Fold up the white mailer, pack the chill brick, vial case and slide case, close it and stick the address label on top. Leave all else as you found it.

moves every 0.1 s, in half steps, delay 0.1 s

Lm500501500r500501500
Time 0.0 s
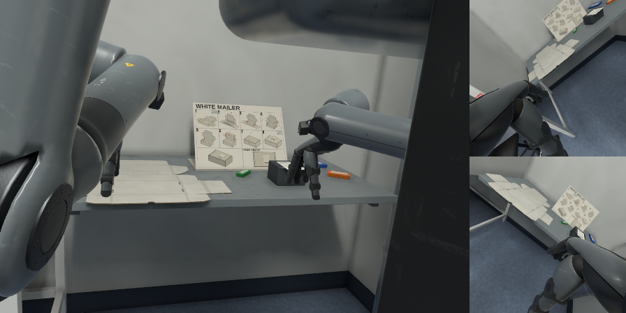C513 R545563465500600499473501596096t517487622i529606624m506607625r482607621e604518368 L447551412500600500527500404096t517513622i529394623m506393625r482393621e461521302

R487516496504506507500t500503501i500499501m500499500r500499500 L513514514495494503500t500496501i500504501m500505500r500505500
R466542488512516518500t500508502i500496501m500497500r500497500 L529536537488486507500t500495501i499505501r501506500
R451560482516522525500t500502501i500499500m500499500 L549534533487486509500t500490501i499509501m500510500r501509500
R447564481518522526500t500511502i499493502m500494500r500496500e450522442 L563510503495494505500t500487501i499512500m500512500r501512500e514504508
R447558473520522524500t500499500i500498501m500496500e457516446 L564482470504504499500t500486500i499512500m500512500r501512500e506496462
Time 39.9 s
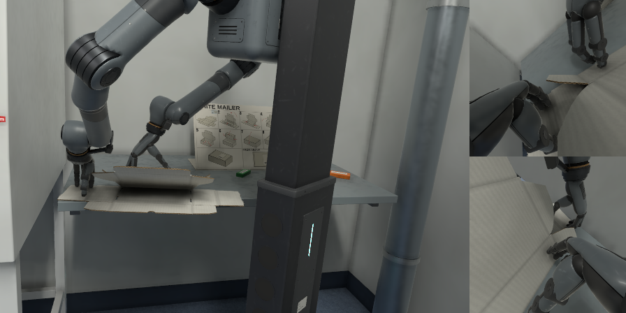C513 R436590561532594509408533479096t517487622i529606623m506607625r482606621e508493607 L389601542499600501525501403060t513494623i527419624m506416624r484414621e426502453

hold
hold
R515522498501496488500
hold
hold
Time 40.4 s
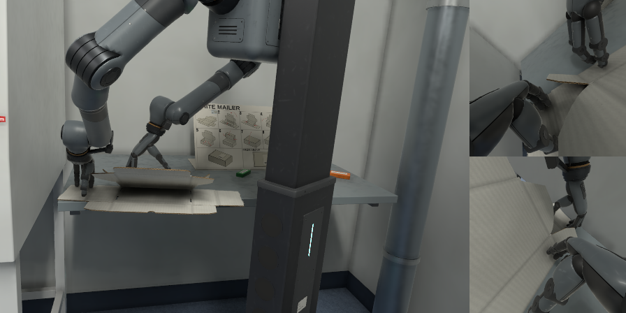C513 R436590561532594508408533479096t517487622i529604624m506607625r482606621e508493607 L389601542499600501525501403060t513494623i527419624m506416624r484414621e426502453

hold
hold
hold
hold
hold
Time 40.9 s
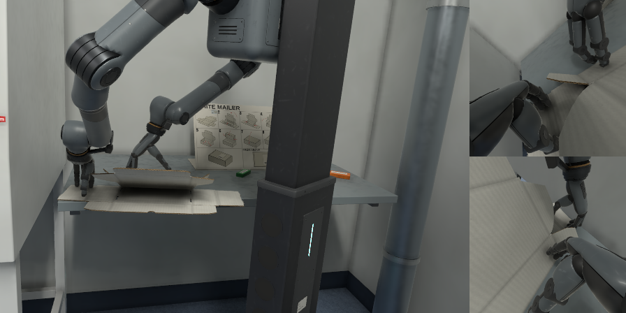C513 R436590561532594508408533479096t517487622i529604624m506607625r482606621e508493607 L389601542499600501525501403060t513494623i527419624m506416624r484414621e426502453

hold
hold
hold
hold
hold
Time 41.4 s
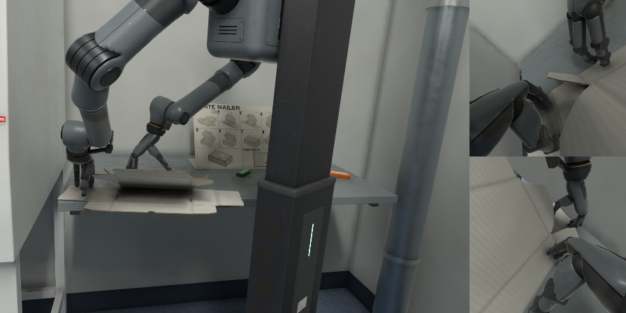C513 R436590561532594508408533479096t517487622i529603625m506607625r482606621e507493607 L389601542499600501525501403060t513494623i527419624m506416624r484414621e426502453

hold
hold
hold
Ri499489502
hold
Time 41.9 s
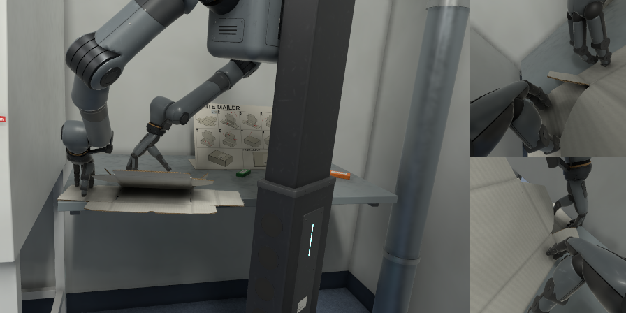C513 R436590561533594509408534479096t517487622i529602625m506607625r482606621e507493607 L389601542499600501525501403060t513494623i527419624m506416624r484414621e426502453

R511520499
hold
hold
Ri499491502
hold
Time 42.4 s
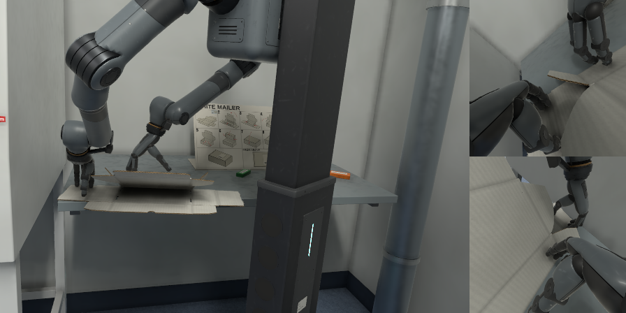C513 R436590561533594509408534478096t517487622i528600625m506607625r482606621e507493607 L389601542499600501525501403060t513494623i527419624m506416624r484414621e426502453

hold
hold
hold
hold
hold
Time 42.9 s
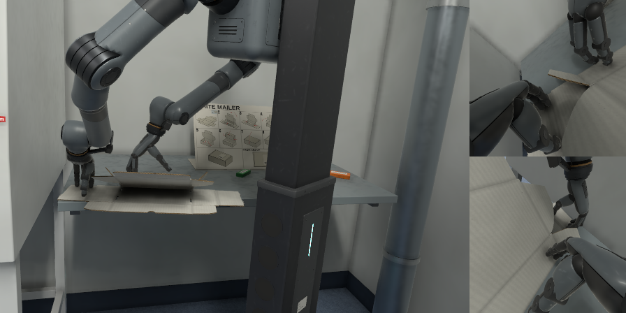C513 R436591561533594509409534478096t517487622i528599625m506607625r482606621e507493607 L389601542499600501525501403060t513494623i527419624m506416624r484414621e426502453

Ri499492501
hold
hold
hold
hold
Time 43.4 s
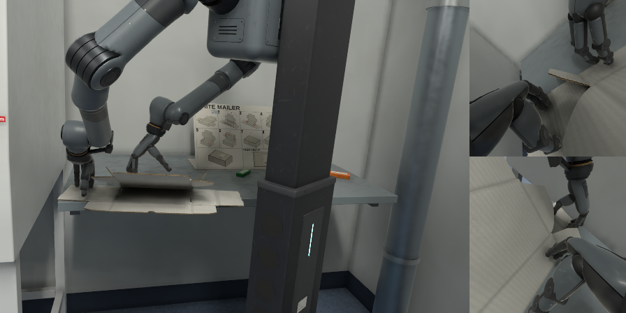C513 R436591561533594509409534478096t517487622i528598625m506607625r482606621e507493607 L389601542499600501525501403060t513494623i527419624m506416624r484414621e426502453

hold
Ri499493502
hold
hold
hold
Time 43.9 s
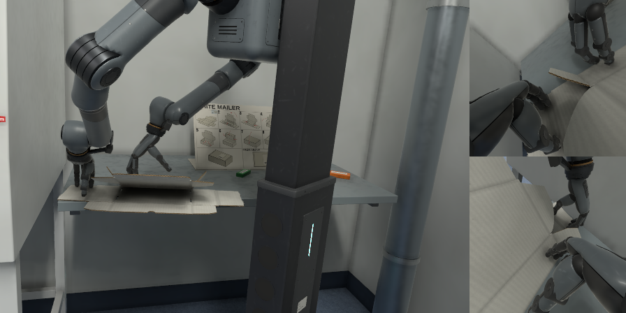C513 R437591561533594509409535478096t517487622i528598626m506607625r482606621e507493607 L389601542499600501525501403060t513494623i527419624m506416624r484414621e426502453

Ri499494501
Ri500495501
Ri500496500
hold
Ri500497500
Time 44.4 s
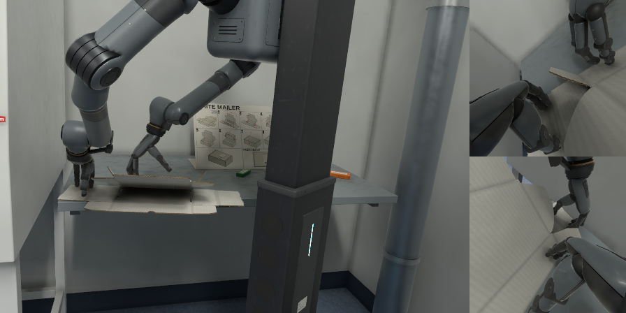C513 R437591561534594509409535478096t517487622i528598626m506607625r482606621e507493607 L389601542499600501525501403060t513494623i527419624m506416624r484414621e426502453

hold
Ri500496501
Ri499495501
Ri499494502
hold
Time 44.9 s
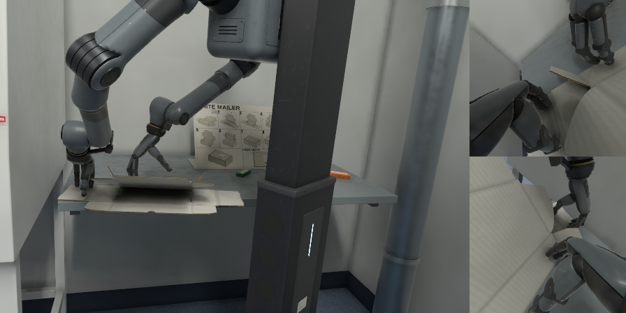C513 R437591561534594509409535478096t517487622i528599625m506607625r482606621e507493607 L389601542499600501525501403060t513494623i527419624m506416624r484414621e426502453

Ri499493501
hold
Ri499494501
Ri500496501
hold
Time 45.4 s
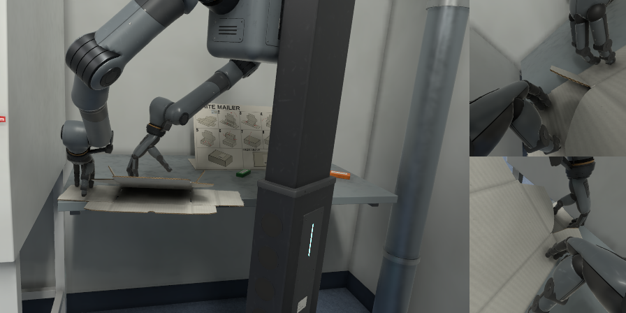C513 R437591561534594509409535478096t517487622i528597626m506607625r482606621e507493607 L389601542499600501525501403060t513494623i527419624m506416624r484414621e426502453

R508514500502500494500 L502534492501498496500
R512510501502504494500 L501534490505498491500
R514508502500506494500 L501534490509498490500
R512506501500506494500 L501534488509498490500
R522498502499508496500 L503534488508498492500
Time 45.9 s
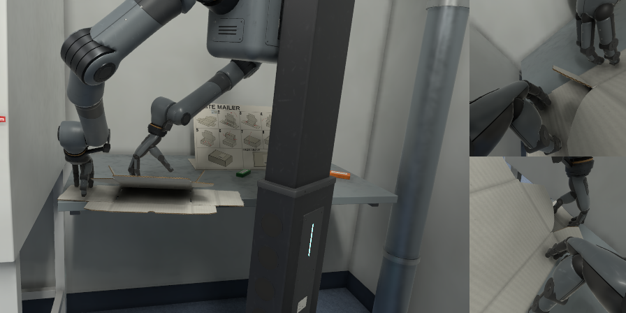C513 R439591561535593507408536482096t517487622i528596626m506607625r482606621e509494608 L389601542504600503526502403062t514495623i527416625m506416624r484414621e421498455

R538488506501514498500i500498500
R551482510500512500500
R559482512498506499500 Lt501496501
R560484515498504499500 L509534490
R562488515498504499500t500501500i500499501m500499500e555486532
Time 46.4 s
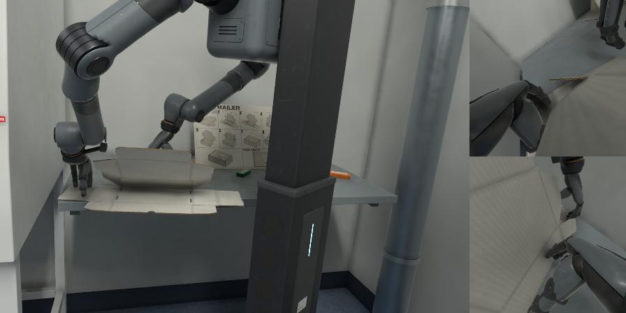C513 R451586562534594504407534489096t517487622i528594626m506607625r482606621e522493615 L388601542506600504526502404063t516495623i527416625m506416624r484414621e420497455

R563490514498506501500i500500501e558486531
R563492514498506501500r500499500
R562494515496506501500i500502499 Lt501495501
R560494515496506501500i500504498 Lt501494501
R540496511i501506498
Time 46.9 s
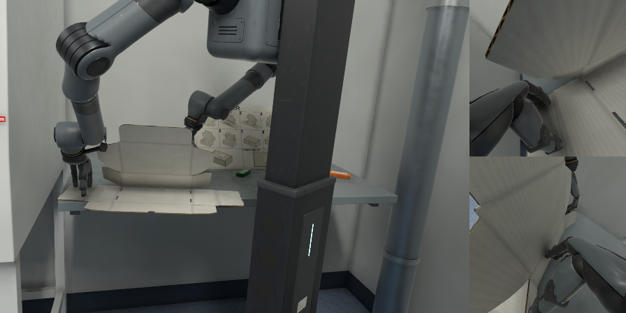C513 R469583566532595500405532493095t517488622i528594627m506606625r482606621e539490622 L388601542506600504527502404063t516495623i527416625m506416624r484414621e420497455

R515500504499502498500i501509497 Li500501500
Ri501510497 Lt501494501
Ri501511496
Ri501511496
R494502500500500500500i501510496
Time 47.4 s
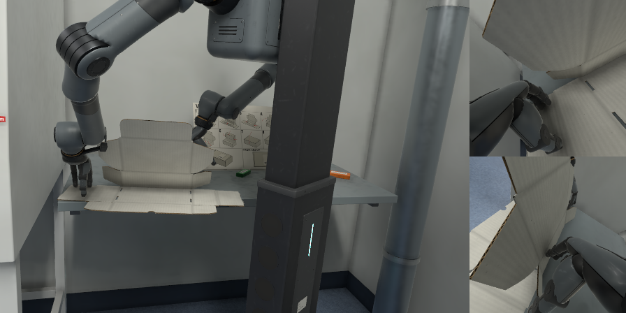C513 R473583566532595498405532495096t517488622i528601625m506606625r482605621e541489623 L388601542506600504527502404062t516495623i527417625m506415624r484414621e420497455

hold
Ri501507497
hold
Lt501494500
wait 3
Ri500504499 Lt501495501
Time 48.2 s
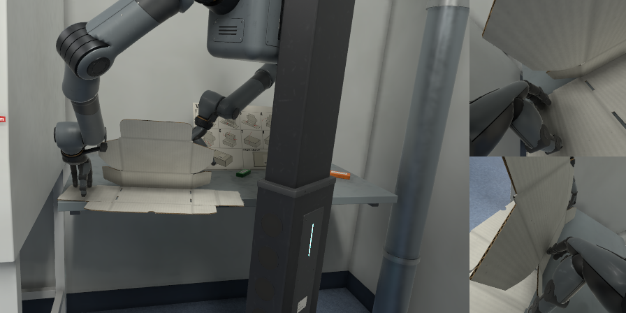C513 R473583566532595499405532495096t517488622i529606623m506606625r482605621e541489622 L388601542506600504527502404062t516494623i527417625m506415624r484414621e420497455

Li500499500
Lt501496501
R499502504t500502501i500499501m500498500r500498500
R523502513497506503500i500497501
R550502522492514506500t500504501i499493502m500496500r500497500
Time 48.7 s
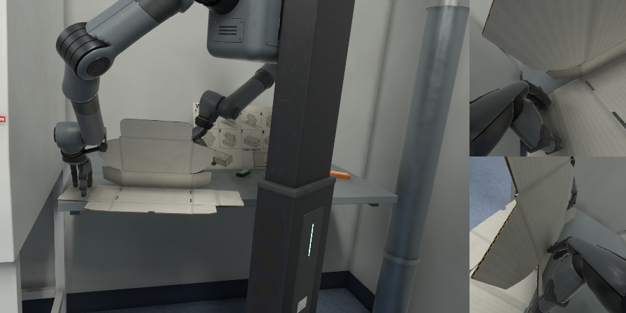C513 R475583567531595497405530496096t517489623i529607623m506604625r482604621e545489623 L388601542506600504527502404063t516495623i527416625m506416624r484414621e420497455

R565504529492518508500t500503501i499494502
R567502529493518509500t500504501i500499500
R568500523495516509500i500501500m500500499r500497500e590472492
R568500517499514510500t500509502i500499500m500498500r500495500e587472487 Lt501496501
R570498511503514511500t500520503i500493502m500495501e587474479
